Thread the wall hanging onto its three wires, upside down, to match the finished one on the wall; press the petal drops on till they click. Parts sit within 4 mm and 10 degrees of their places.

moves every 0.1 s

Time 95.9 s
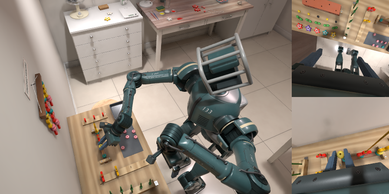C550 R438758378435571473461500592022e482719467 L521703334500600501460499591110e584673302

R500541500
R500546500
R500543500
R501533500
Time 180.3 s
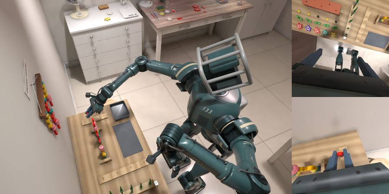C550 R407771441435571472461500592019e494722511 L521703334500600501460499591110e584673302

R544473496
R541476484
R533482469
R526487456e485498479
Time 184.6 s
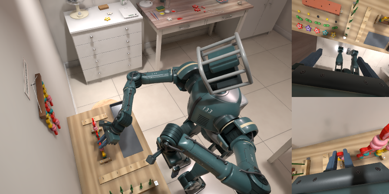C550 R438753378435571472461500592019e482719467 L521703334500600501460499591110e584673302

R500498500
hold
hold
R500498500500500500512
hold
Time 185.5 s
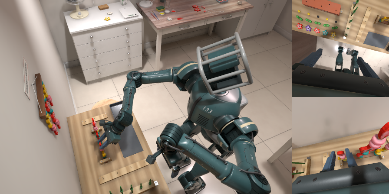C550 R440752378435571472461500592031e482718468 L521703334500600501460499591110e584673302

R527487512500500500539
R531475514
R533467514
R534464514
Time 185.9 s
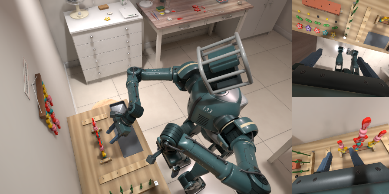C550 R453740384435571472460501592058e482714473 L521703334500600501460499591110e584673302

R530468512
R522476509
R513486506
R505494502
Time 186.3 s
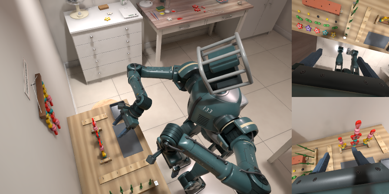C550 R462731388435571472460500592070e482709475 L521703334500600501460499591110e584673302

R501499500
hold
hold
hold
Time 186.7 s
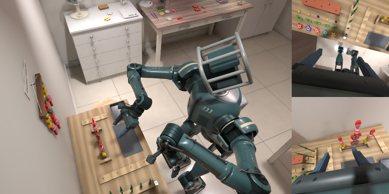C550 R462731388435571472461500592070e482709475 L521703334500600501460499591110e584673302

hold
hold
hold
hold
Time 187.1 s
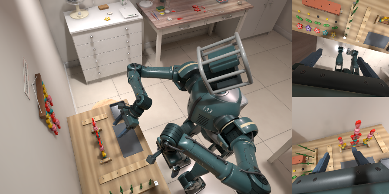C550 R462731388435571472461500592070e482709475 L521703334500600501460499591110e584673302

done
